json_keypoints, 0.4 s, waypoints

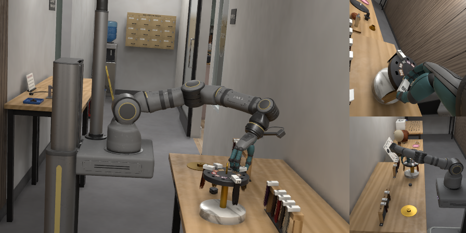R 450 -293 154, -3 -3 -100, -83 -55 4, 32, tips 13 16 104, 17 60 105, 3 60 105. Base. Camera 89 -1733 594, 9 98 -19, 99 -7 8
{"arm": {"points": [453.5, -290.3, 273.7, 472.0, -279.2, 152.8, 428.7, -307.7, 154.7], "thumb": [12.7, 15.7, 104.5], "index": [17.3, 60.0, 105.4], "middle": [3.1, 60.3, 105.4]}, "base": [0.0, 0.0, 0.000]}

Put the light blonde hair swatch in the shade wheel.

{"arm": {"points": [453.8, -290.0, 272.5, 475.1, -277.0, 151.5, 426.3, -309.2, 153.6], "thumb": [12.7, 12.3, 104.6], "index": [17.4, 64.0, 105.5], "middle": [3.1, 64.1, 105.6]}, "base": [0.0, -0.1, 0.000]}
